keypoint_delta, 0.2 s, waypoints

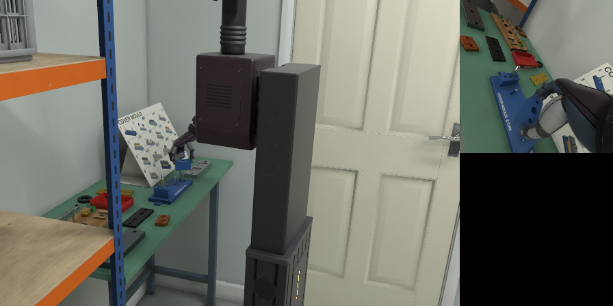R -166 538 1618, 0 100 0, -96 0 -28, 53, tips 13 6 104, 20 71 105, 6 71 105, -8 35 48, -18 34 44. Base. Camera 663, 1 30 96, 100 -4 0

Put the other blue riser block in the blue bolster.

R500490520488500487512500513t501521497i499490499m500488498r500500500l500500500
